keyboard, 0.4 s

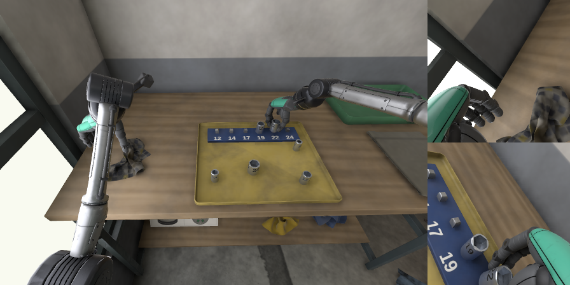R 221 445 543, 0 100 2, -54 -2 84, 22, tips 14 26 124, 24 62 125, 6 63 126, -10 43 56, -22 42 51. L -270 374 377, -1 100 0, 87 1 -49, 60, tips 15 -9 124, 21 -84 126, 4 -85 125, -12 -85 122, -28 -87 109. Base. Head -1 39. Camera 488, 0 70 71, 100 0 0

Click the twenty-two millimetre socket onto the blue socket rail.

R> f9 x15
